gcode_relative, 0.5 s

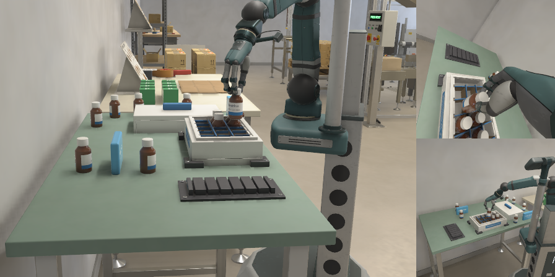R 200 472 184, 0 0 -100, 31 95 0, 21, tips 15 28 124, 22 64 125, 4 64 125. Base. Camera -110 1777 393, 28 -93 -26, -96 -29 2

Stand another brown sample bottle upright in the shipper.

G91 G1 X-3.9 Y1.1 Z-9.9 A0.1 B-0.1 C0.6 S6.0
